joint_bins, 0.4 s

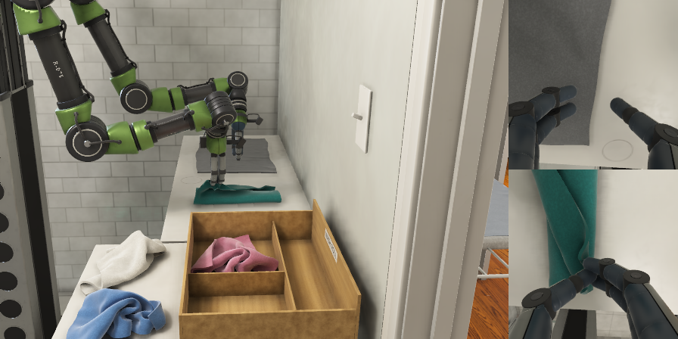R joints -13 8 98 40 -100 102, 487 -56 81, 0 -1 -100, 17 -98 1, 0, tips 0 -4 142, 12 -3 145, -12 3 146. L joints 10 17 85 41 -105 89, 561 237 72, 0 0 -100, 0 -100 0, 38, tips 0 29 145, 12 -27 146, -12 -27 146. Torso joints 695. Base. Camera 494 -1484 602, 7 94 -32, 100 -7 1

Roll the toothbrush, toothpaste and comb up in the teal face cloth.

96 124 138 102 135 153 1 128 128 128 128 128 128 128 128 128 128 128 128 128 128 128 77 128 128 128 128 128 128 128 128 128 128 128 128 128
